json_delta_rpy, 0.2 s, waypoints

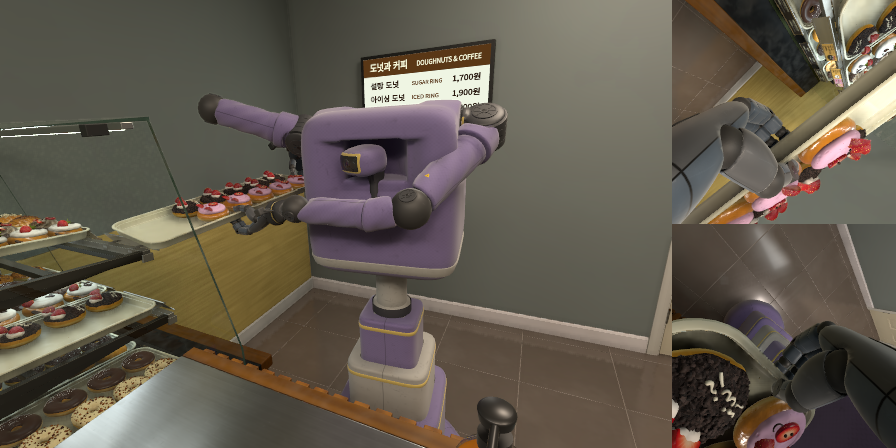R -104 -380 1200, 77 20 -60, -63 32 -70, 0, tips 16 35 104, 26 51 105, 7 51 105. L 252 -377 1172, -12 -91 39, 11 38 92, 17, tips 17 -30 102, 26 -63 106, 7 -63 106. Camera 1048 269 1422, -88 -38 -29, -38 92 -6

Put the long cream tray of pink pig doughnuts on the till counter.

{"right": {"position": {"x": -1.1, "y": -0.2, "z": 1.2}, "rotation": {"roll": 0.2, "pitch": -0.8, "yaw": 0.0}, "thumb": {"thumb_x": 3.0, "thumb_y": 27.0, "thumb_z": -14.0}, "index": {"index_x": 0.0, "index_y": -20.4, "index_z": -11.5}, "middle": {"middle_x": 0.0, "middle_y": -11.0, "middle_z": -5.0}}, "left": {"position": {"x": 0.0, "y": 0.3, "z": 3.8}, "rotation": {"roll": -1.5, "pitch": 0.0, "yaw": 0.2}, "grip": 0.03, "thumb": {"thumb_x": 2.2, "thumb_y": -19.7, "thumb_z": -7.7}, "index": {"index_x": 0.0, "index_y": 25.9, "index_z": -10.9}, "middle": {"middle_x": 0.0, "middle_y": 15.9, "middle_z": -4.9}}}
